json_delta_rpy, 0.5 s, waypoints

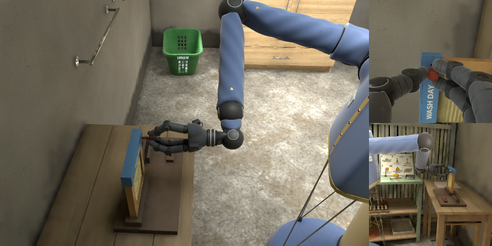R 769 246 257, 96 27 -3, -3 0 -100, 5, tips 0 -14 177, 15 12 178, -15 14 178. Base. Camera 417 983 1023, 24 -72 -65, -95 -32 0

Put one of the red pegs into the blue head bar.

{"arm": {"position": {"x": 11.8, "y": 3.3, "z": 0.0}, "rotation": {"roll": -0.2, "pitch": 0.4, "yaw": 0.4}, "grip": 0.00, "thumb": {"thumb_x": 0.0, "thumb_y": 4.8, "thumb_z": -2.2}, "index": {"index_x": 0.0, "index_y": -1.4, "index_z": -0.2}, "middle": {"middle_x": 0.0, "middle_y": -4.3, "middle_z": -1.3}}}
